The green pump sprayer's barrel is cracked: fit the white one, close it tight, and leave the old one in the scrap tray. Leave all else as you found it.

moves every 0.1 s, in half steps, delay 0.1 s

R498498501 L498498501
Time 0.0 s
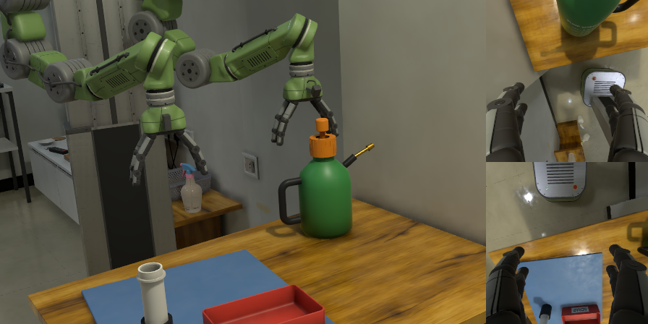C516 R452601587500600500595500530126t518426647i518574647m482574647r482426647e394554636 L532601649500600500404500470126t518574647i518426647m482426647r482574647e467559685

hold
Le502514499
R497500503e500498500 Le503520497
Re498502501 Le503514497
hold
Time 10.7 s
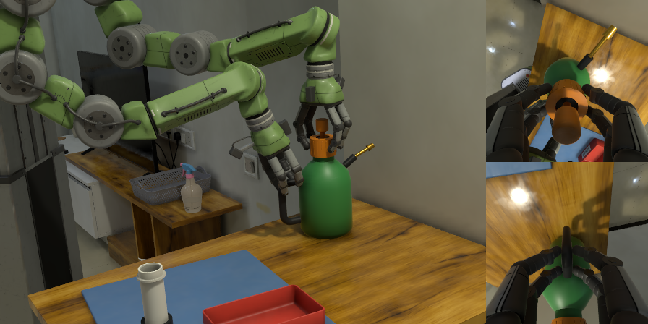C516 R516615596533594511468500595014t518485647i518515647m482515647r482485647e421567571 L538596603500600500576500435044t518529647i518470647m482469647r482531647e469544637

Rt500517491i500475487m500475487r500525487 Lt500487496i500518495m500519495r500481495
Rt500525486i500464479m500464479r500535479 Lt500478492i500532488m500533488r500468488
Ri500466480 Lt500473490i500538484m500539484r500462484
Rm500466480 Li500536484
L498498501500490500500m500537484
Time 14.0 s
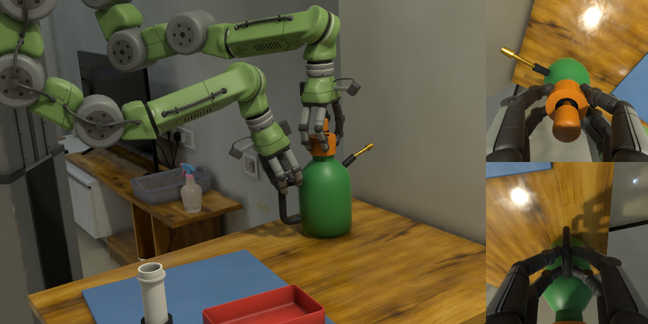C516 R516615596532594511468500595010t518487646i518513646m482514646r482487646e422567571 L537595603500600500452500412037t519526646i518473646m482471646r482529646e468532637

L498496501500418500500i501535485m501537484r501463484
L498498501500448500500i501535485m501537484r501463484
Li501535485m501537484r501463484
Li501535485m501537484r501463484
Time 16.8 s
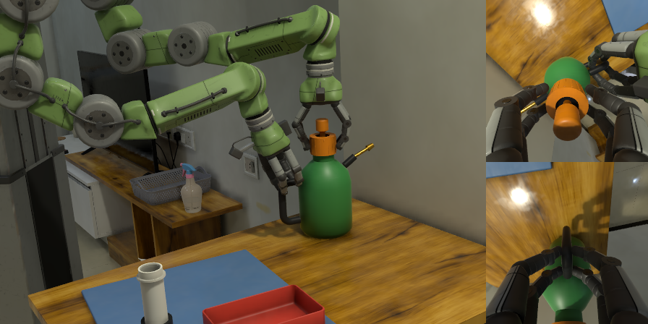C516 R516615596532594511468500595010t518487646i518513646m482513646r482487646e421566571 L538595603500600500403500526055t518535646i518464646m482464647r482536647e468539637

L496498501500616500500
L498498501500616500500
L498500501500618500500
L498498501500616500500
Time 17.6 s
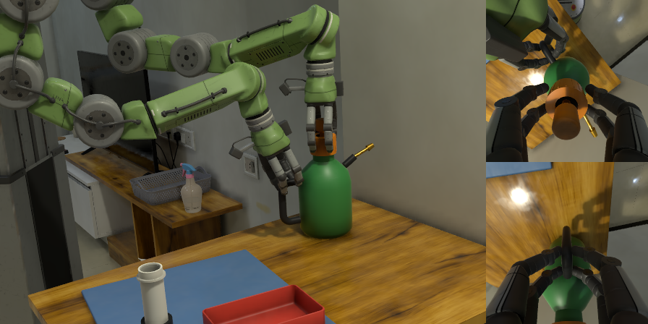C516 R516615596532594511468500595010t518487646i518513646m482513646r482487646e421566571 L537595603500600500534500594055t518535646i518464646m482464647r482536647e469545637

L498498501500618500500
L498498501500616500500
L498498501500616500500
L498498501499616498500
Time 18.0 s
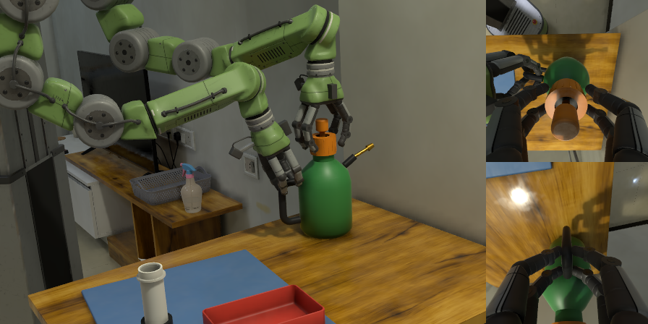C516 R516615596532594511468500595010t518487646i518513646m482513646r482487646e421566571 L538595603500600500592500539055t518535646i518464646m482464647r482536647e470548636

L496498501499616498500
L496500499500616500500
L496498501502606499500
L498498501500590500500
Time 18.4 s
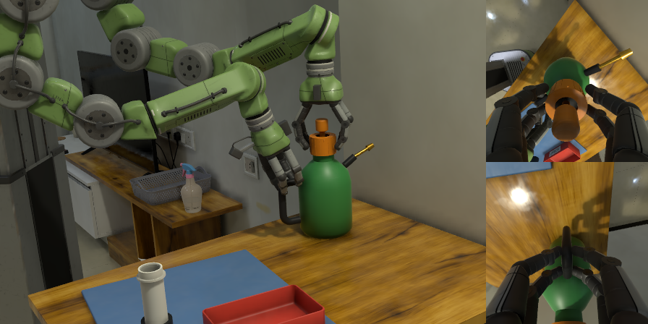C516 R516615596532594511468500595010t518487646i518513646m482513646r482487646e421566571 L538595603500600500591500459055t518535646i518464646m482464647r482536647e470551636

L498498501500558500500
hold
hold
hold
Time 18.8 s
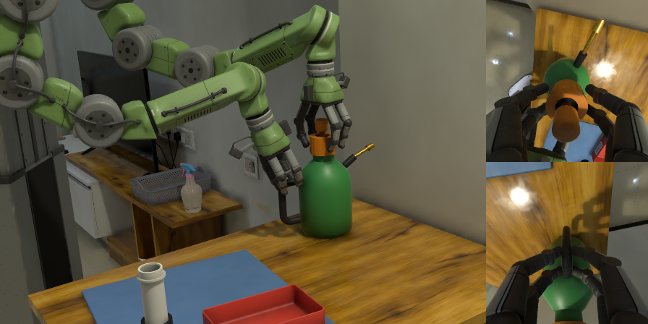C516 R516615596532594511468500595010t518487646i518513646m482513646r482487646e421566571 L538595603500600500564500423055t518535646i518464646m482464647r482536647e470552636

Lt500496500i500504500m500505500r500495500
Li500505500
Lt500496500m500505500r500495500
Lt500496500i500505500m500505500r500495500
Lt500496500i500505500m500505500r500495500
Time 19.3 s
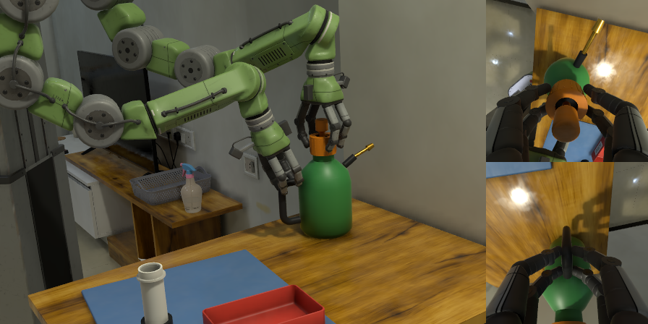C516 R516615596532594511468500595010t518487646i518513646m482513646r482487646e421566571 L538595603500600500565500424048t518532646i518468646m482468647r482532647e470552636

Lt500496500i500505500m500501500r500499500
Lt500499500i500503500m500504499r500496499
Lt500489497i500518495m500519494r500481494
Lt500479493i500531489m500533488r500467488
Lt500474490i500537484m500539483r500461483
L498498501500490500500m500537484r500462484
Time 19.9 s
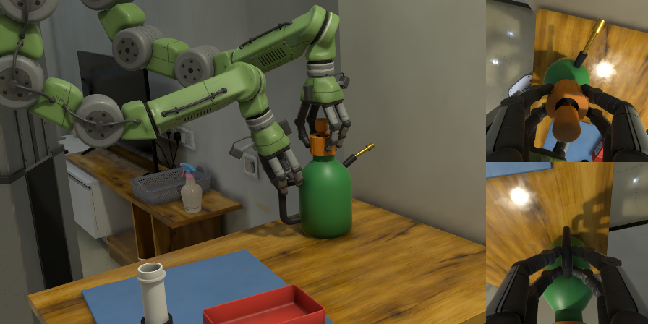C516 R516615596533594511468500595010t518487646i518513646m482513646r482487646e421566571 L538595603500600500565500424038t519527646i518473646m482471646r482529646e470552636

L498496501500466500500
L496496501499436498500
L496496501499408498500
L498496499500392500500
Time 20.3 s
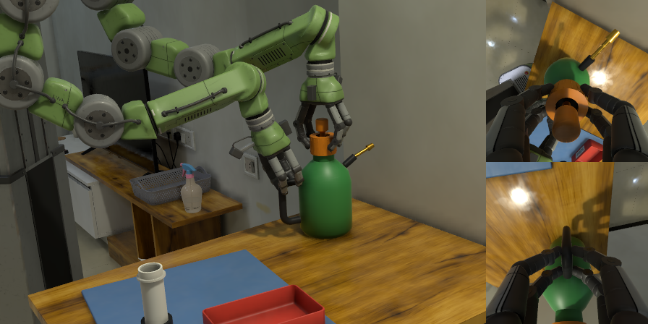C516 R516615596532594511468500595010t518487646i518513646m482513646r482487646e421566571 L538595603500600500585500447038t519527646i518473646m482472646r482528646e470552636

L498496499500384500500
L498496501500382500500
L498496501499382498500
L498496501499384498500
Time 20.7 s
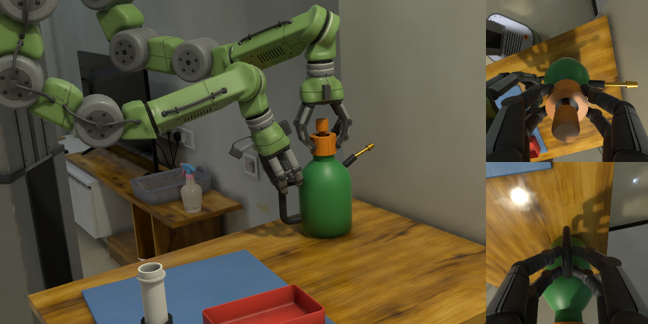C516 R516615596533594511468500595010t518487646i518513646m482513646r482487646e421566571 L538595603500600500597500526038t519527646i518473646m482472646r482528646e470548636

L498496501499384498500e500488500
L498496501500384500500
L498496501500382500500
L498496501500382500500
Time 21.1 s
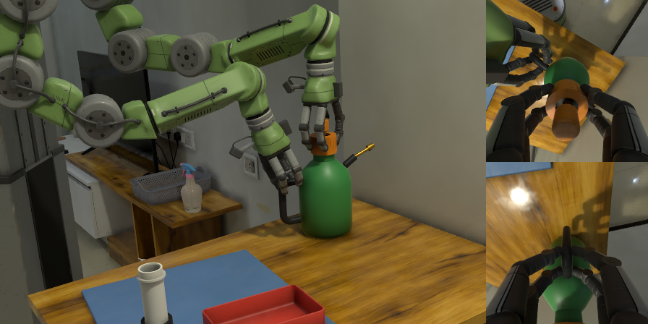C516 R516615596532594511468500595010t518487646i518513646m482513646r482487646e422566571 L537595603500600501546500589038t519527646i518473646m482472646r482528646e469545636

L498496501499384498500
L498496501499384498500
L498496501499384498500
L498496501500384500500e502484499
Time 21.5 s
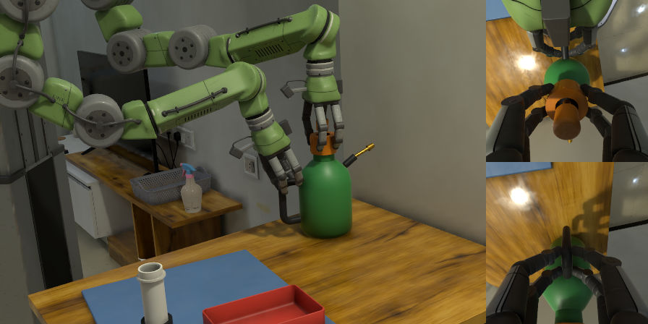C516 R516615596532594511468500595010t518487646i518513646m482513646r482487646e422566571 L537595603500600500466500594038t519527646i518473646m482472646r482528646e468540637

L498496501500384500500
L500496500500382500500
L498496501499382498500e502492499
L499496502499384498500e502498499
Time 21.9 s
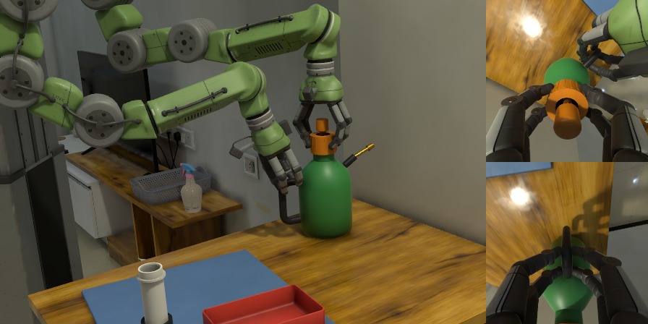C516 R516615596532594511468500595010t518487646i518513646m482513646r482487646e422566571 L538595603500600500408499539038t519527646i518473646m482472646r482528646e468536637

L499496502500384500500e502502499
L499496502500384500500e504498499
L498496501500384500500e502500499
L498496501502382499500e502500499
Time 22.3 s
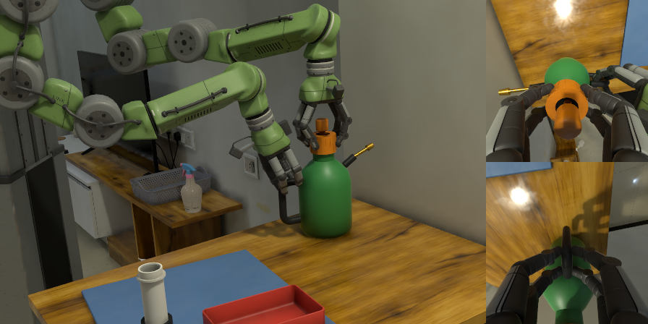C516 R516615596532594511468500595010t518487646i518513646m482514646r482487646e422567571 L538594603500600500409500459038t519527646i518473646m482472646r482528646e468536637

L498496501502382499500e502500499
L498496501499390498500
Re502498499 L498496501499408498500e502500499
L496496501500432500500
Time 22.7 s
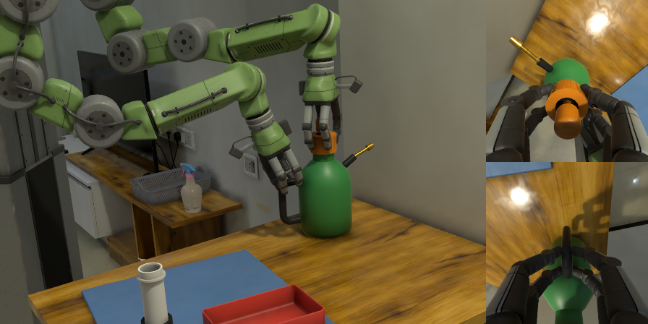C516 R516615596532594511468500595010t518487646i518513646m482513646r482487646e422567571 L538594603500600500466500406038t519527646i518473646m482472646r482528646e468536637

L496496501500466500500
L498496501500488500500
hold
hold
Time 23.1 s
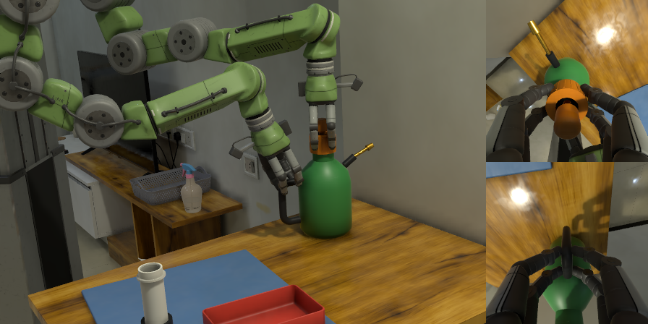C516 R516615596532594511468500595010t518487646i518513646m482513646r482487646e421567571 L538594603500600500488500401038t519527646i518473646m482472646r482528646e468536637

Lt499485496i501523493m501523493r501476493
Lt500497499i500504499m500504499r500496499
Lt500501500i500499500m500499500r500501500
Lt500501500i500499500m500499500r500501500
Lt500501500i500499500m500499500r500501500
Lt500502500i500498500m500498500r500501500
Lt500506500i500494500m500495500r500505500
Lt499506500i500493500m500494500r500505500
Li500495500m500496500
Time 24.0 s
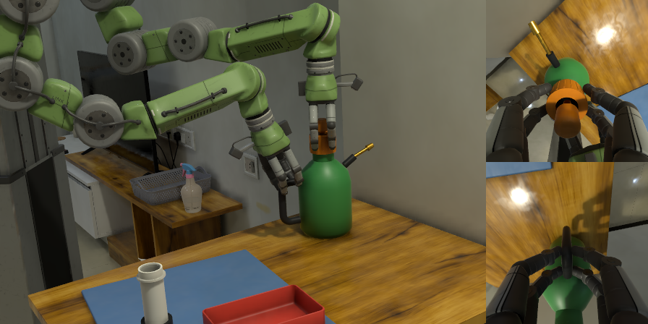C516 R516615596532594511468500595010t518487646i518513646m482513646r482487646e421567571 L538594603500600500487500401049t519533646i518467646m482467646r482533647e468536637

Li500498500m500499500
L496500501500514500500r500501500
L498500501500546500500r500499500
L498500501500580500500
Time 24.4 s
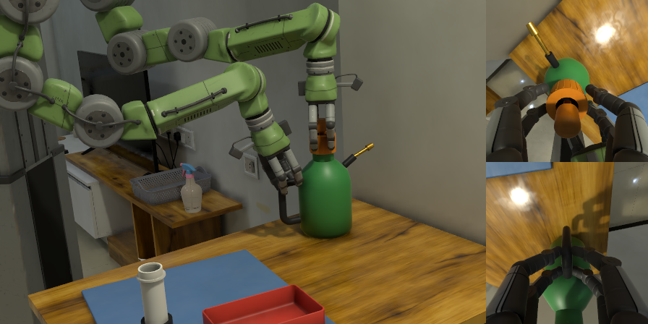C516 R516615596532594511468500595010t518487646i518513646m482513646r482487646e421567571 L538594603500600500480500402055t518536646i518464646m482464646r482536647e468536637

L498498501500602500500
L496498501500610500500
L496498499500614500500
L498498501500614500500
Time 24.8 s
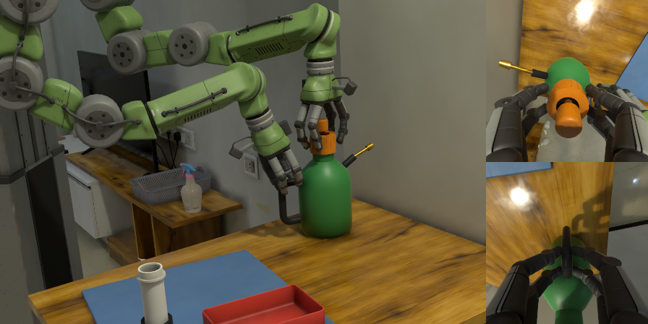C516 R516615596532594511468500595010t518487646i518513646m482513646r482487646e421567571 L538594603500600500421500439055t518536646i518464646m482464646r482535647e468539637

L498498501500614500500
L498498501500614500500
L498498501500614500500
L498498501500616500500
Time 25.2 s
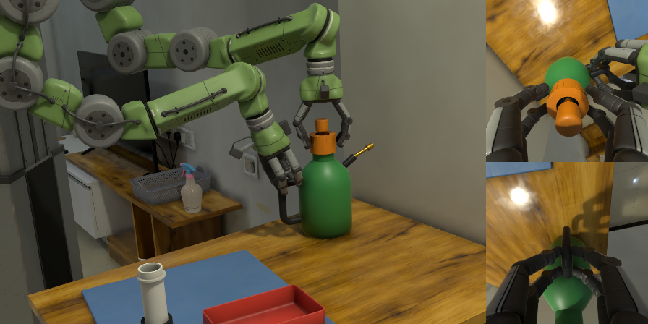C516 R516615596532594511468500595010t518487646i518513646m482513646r482487646e421567571 L538594603500600501401500515055t518536646i518464646m482464646r482535647e469542637

L498498501500614500500
L498498501500614500500
L498498499500614500500
L498498501500614500500
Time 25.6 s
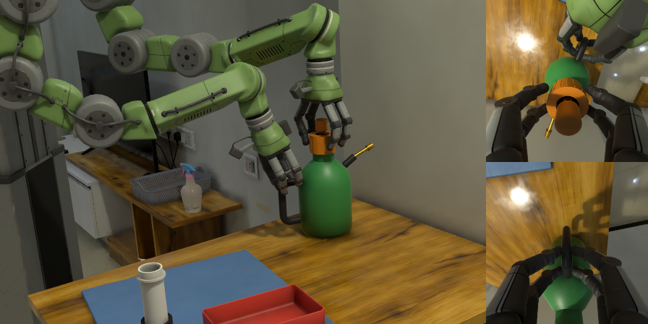C516 R516615596532594511468500595010t518487646i518513646m482513646r482487646e421567571 L538594603500600500444500583055t518536646i518464646m482464646r482535647e469545636

L496498501500614500500
L496500501500614500500
L496500501500614500500
L498498501500614500500
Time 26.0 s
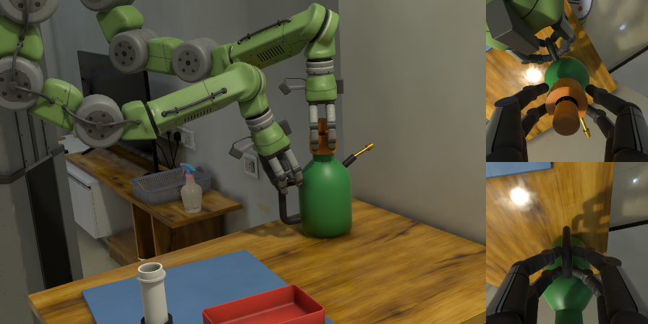C516 R516615596532594511468500595010t518487646i518513646m482513646r482487646e421567571 L538594603500600500521500598055t518536646i518464646m482464646r482535647e469548636

L498498501500614500500
L498498499500614500500
L498498501500614500500
L498498501500614500500
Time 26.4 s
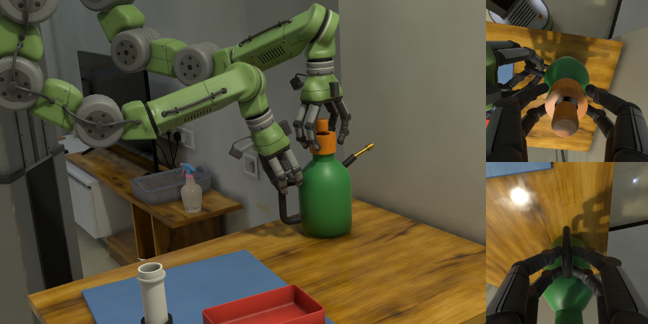C516 R516615596532594511468500595010t518487646i518513646m482513646r482487646e421567571 L538594603500600500585500552055t518536646i518464646m482464646r482535647e470550636

L498498501500614500500
L496498501500614500500
L496498501499616498500
L498498501499610498500
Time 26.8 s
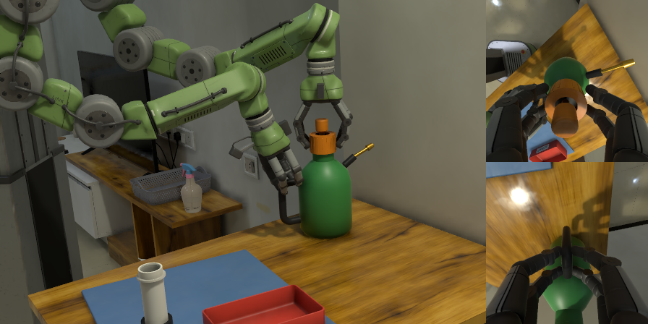C516 R516615596532594511468500595010t518487646i518513646m482513646r482487646e421567571 L538594603500600500596500473055t518536646i518464646m482464646r482535647e471553636

L498500501502596499500
L498498499500574500500
L496498499500538500500
L496498501500512500500
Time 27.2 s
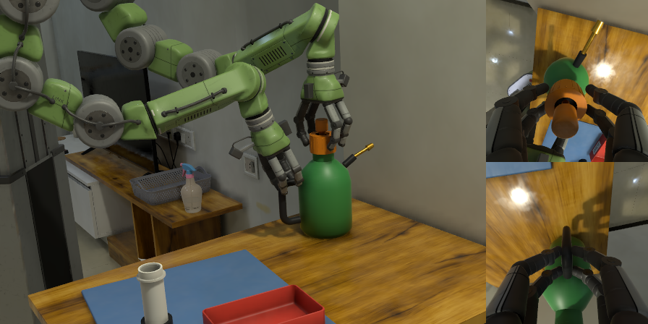C516 R516615596532594511468500595010t518487646i518513646m482513646r482487646e421567571 L538594603500600500563500423055t518536646i518464646m482464646r482535647e471555635

hold
hold
Lt500496500i500504500m500504500r500495500
Li500505500m500505500
Lt500496501r500495500e502510499
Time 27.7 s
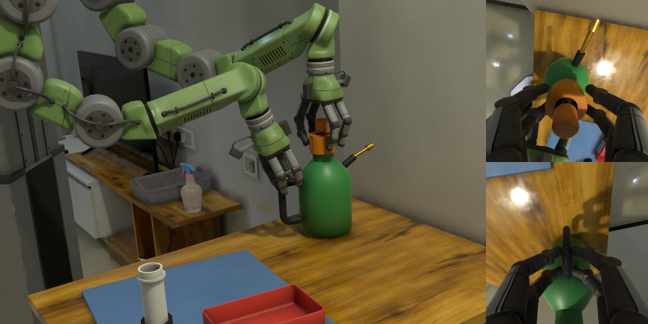C516 R516615596532594511468500595010t518487646i518513646m482513646r482487646e421567571 L538594603500600500562500421054t518535646i518465646m482465646r482534647e471555635

Lt500496500i500505500m500505500r500495500
Lt500496500i500505500m500505500r500495500
Lt500495500i500505500m500499500r500499500
Lt500499500i500499500m500499500
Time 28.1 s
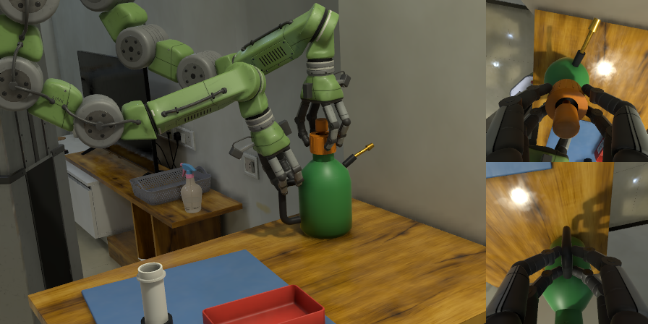C516 R516615596532594511468500595010t518487646i518513646m482513646r482487646e421567571 L538594603500600500562500422043t518529647i518470647m482469647r482530647e472555635

Lt500493498i500512497m500513497r500487496
Lt500483495i500527491m500529491r500472491
Lt500474490i500539483m500540483r500461483
L498498501500490500500i500537484m500538484
L498496501500466500500
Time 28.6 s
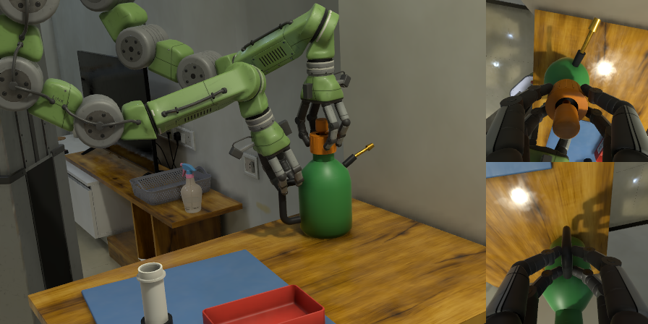C516 R516615596533594511468500595010t518487646i518513646m482513646r482487646e421567571 L538594603500600500562500422039t519527646i518472646m482471646r482528646e472556635

L496496501500436500500
L496496501499408498500r500463484
Ri500468481 L496496501499394498500e498492501
L498496501500386500500
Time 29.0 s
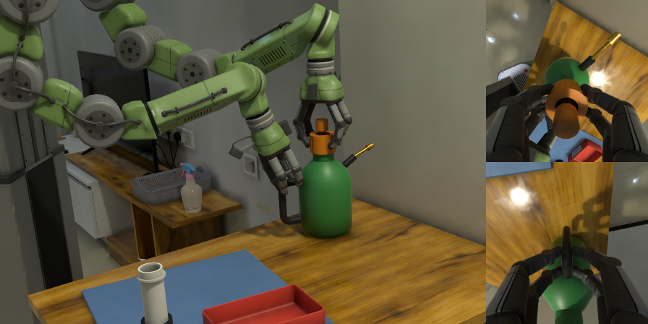C516 R516615596532594511468500595010t518487646i518513646m482513646r482487646e421567571 L538594603500600500588500452038t519527646i518472646m482471646r482528646e471554636

L498496501500386500500
L498496501500386500500
L498496501500386500500e498488501
L498496501500386500500
